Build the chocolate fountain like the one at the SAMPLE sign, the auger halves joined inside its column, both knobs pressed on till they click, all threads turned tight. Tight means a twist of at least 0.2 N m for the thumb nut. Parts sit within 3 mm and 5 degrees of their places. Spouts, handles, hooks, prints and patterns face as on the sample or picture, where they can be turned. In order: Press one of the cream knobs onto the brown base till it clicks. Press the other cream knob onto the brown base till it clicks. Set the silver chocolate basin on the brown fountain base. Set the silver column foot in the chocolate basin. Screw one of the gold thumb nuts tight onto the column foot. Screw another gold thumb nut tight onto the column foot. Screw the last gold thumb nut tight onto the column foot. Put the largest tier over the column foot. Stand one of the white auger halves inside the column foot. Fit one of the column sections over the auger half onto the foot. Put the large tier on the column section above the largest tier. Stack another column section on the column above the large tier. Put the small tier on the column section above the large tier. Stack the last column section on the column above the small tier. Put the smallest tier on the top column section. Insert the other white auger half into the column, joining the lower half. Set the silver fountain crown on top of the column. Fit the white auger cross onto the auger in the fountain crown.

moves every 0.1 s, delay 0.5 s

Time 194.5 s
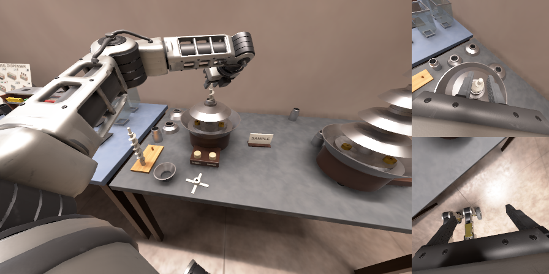C538 R611556264500600500586500449110e620513193 L503545395465564569589500546030e455514332 E531538

L500489500
L500477500
L498469500
L492467501499499500540
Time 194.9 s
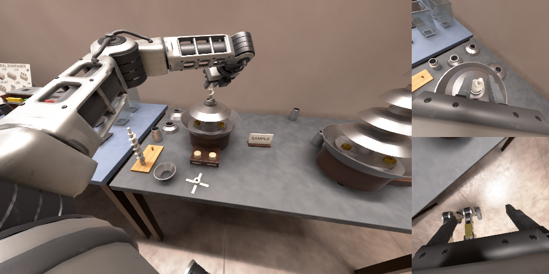C538 R611556264500600500586500448110e620513193 L503545395465564569589499546030e455514332 E531538

L476472504498497499540
L461480506498497499538
L452490506498497499500
L450497506499497499500e461500495
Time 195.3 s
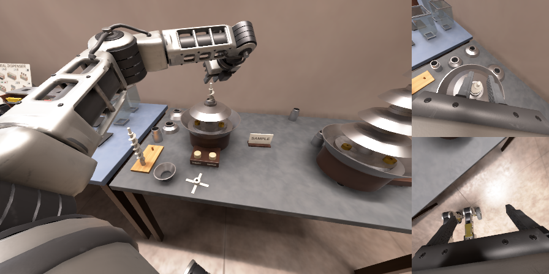C538 R611556264500600500586500448110e620513193 L503536395465564569589499546030e456510331 E531538

L450502507499497500500
L450503507499497500500
L450503507499497499500
L449502507499497499500
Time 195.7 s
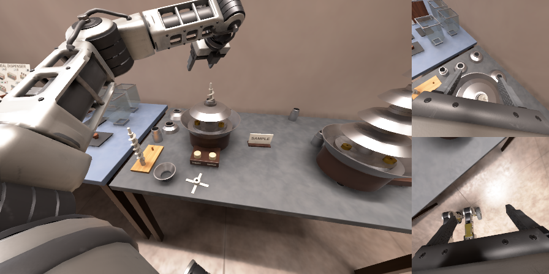C538 R611556264500600500586500449110e620513193 L488527397463566565587500550080e446508330 E531538

L449502507498497499500
L450503507
L450502507499498500500
L450501506499497499500
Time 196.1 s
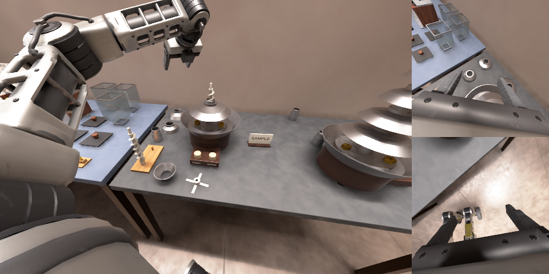C538 R611556264500600500586500449110e620513193 L465528400461568562584499554080e429510327 E531538

L450500506499497499500
L449500507499497500500
L450499507499497499500e487502492
L450498507498497499500
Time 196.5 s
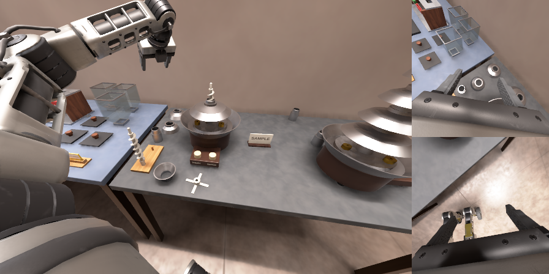C538 R611556264500600500586500448110e620513193 L440529404459570559582500557080e417514322 E531538

L450497506499497499500
L452498506499497499500
L461498505499497500500
L472498504
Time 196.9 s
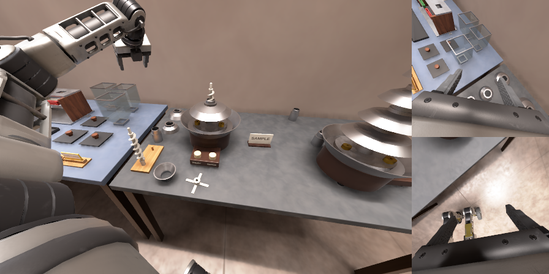C538 R611556264500600500586500448110e620513193 L420529406458571556580500560080e409517318 E531538

L486498502500499500500
hold
L500500500
L500500500
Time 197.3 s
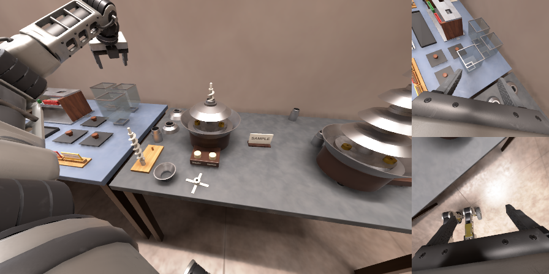C538 R611556264500600500586500448110e620513193 L400528409457573552577500564080e407518316 E531538

hold
B502500495
B505500487
B509500478
L502500501 B512500470
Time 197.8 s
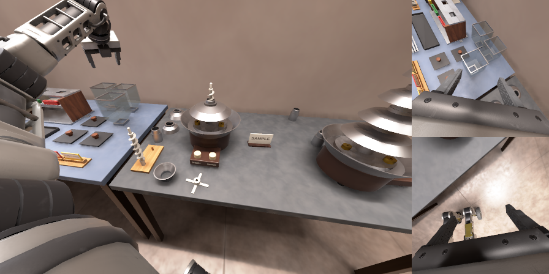C538 R611556264500600500586500448110e620513193 L396528409456573552576500564080e407518316 E531538

B516499462
R501500499 B519499454
L501500501 B522499446
L501500501 B524499440
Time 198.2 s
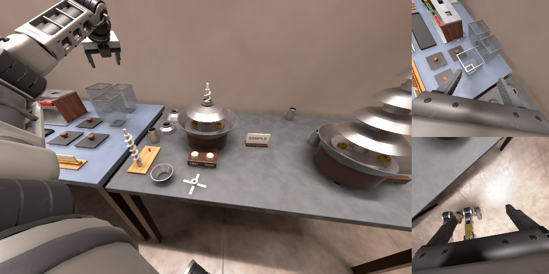C538 R611556264500600500586500448110e620513193 L396528409456573552576500564080e407518316 E531538

B526498435
B528498430
L501499500 B529498426
L501500500 B530498423
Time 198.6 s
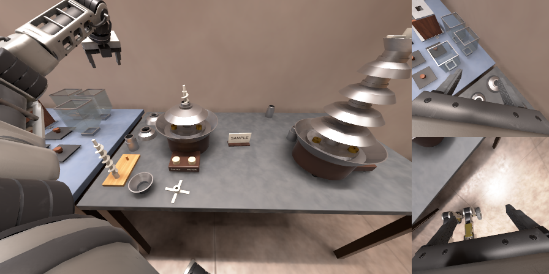C538 R611556263500600500586500448110e620514194 L396528410456573552576500565080e405517313 E531538

R500500499 B531498421
B532498420
B532497420
B532497422
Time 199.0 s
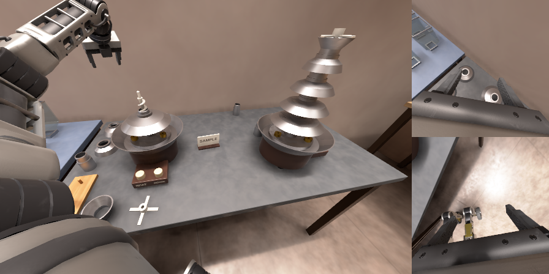C538 R611556263500600500586500448110e620514195 L397528410456573552576500565080e404517313 E531538

B531498424
B529498427
B527498431
B525498435
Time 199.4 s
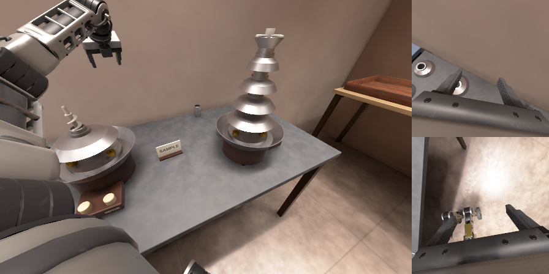C538 R611556263500600500586500448110e620514194 L397528410456573552576500565080e404517312 E531538

B523499441
B521499448
B518500455
R500500501 L499500499 B515500463
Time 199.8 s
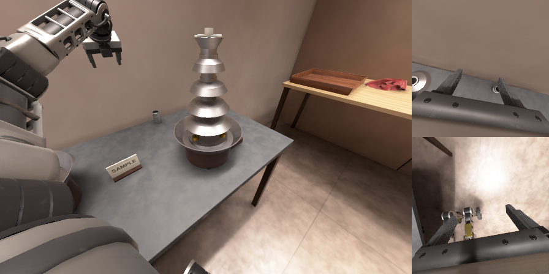C538 R611556263500600500586500449110e620514192 L397528410456573552576500565080e408517317 E531538

B512500471
B508499480
L499499499 B504500489
R499500500 L498499499
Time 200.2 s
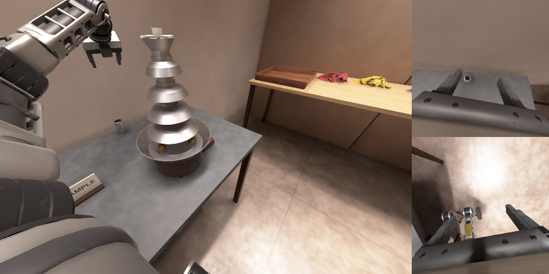C538 R611556263500600500586500449110e620514192 L397528410456573552576500565080e408517317 E531538

hold
hold
hold
hold
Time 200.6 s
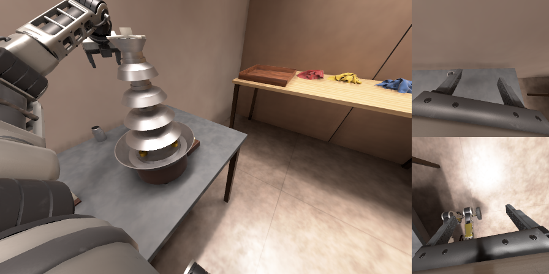C538 R611556264500600500586500449110e620514193 L396528409456573552576500565080e407517316 E531538

hold
L493510498
L486522496500499500500
L480533494499498499500
L477538492
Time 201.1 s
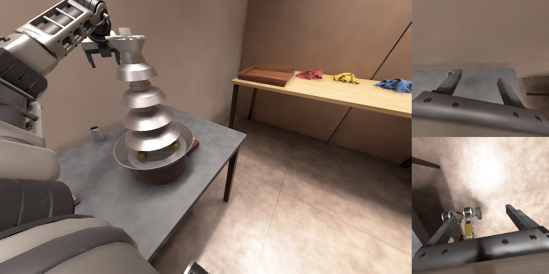C538 R611556264500600500586500449110e620513193 L396528409456573552576500565080e407518316 E531538

L474540490500499499500
L473540490499498499500
L474540490
L474539489499498500500
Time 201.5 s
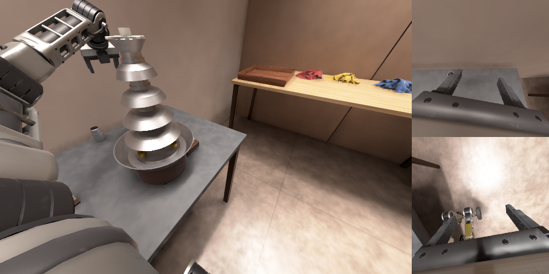C538 R611556264500600500586500449110e620513193 L391536408456574551575500566080e403522314 E531538

L473539488
L473539488500498499500
L473539488500498499500
L473539489499498499500
